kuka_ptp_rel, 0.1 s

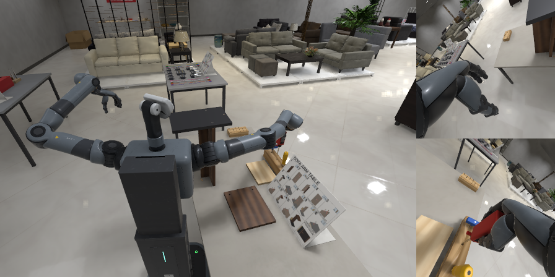R joints 41 92 -51 50 128 -54 -43, 514 -727 979, 3 1 -100, 100 3 3, 35, tips 12 20 123, 26 70 125, 6 74 126, -14 63 121. L joints 94 110 -63 112 123 -75 -5, 492 337 1252, -1 1 -100, -82 57 1, 73, tips 17 -2 124, 28 -91 125, 6 -91 125, -17 -91 121. Torso joints 650. Base. Camera -686 -196 1799, 83 -2 -56, -4 -100 -1

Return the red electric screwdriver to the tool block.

R: PTP_REL {A1 -0.64, A2 -0.05, A3 0.10, A4 0.16, A5 0.45, A6 0.68, A7 -0.45}
R: GRIP(20.0)
L: PTP_REL {A1 -0.02, A2 0.02, A3 -0.02, A4 -0.03, A5 0.02, A6 0.01, A7 -0.06}
L: GRIP(72.0)
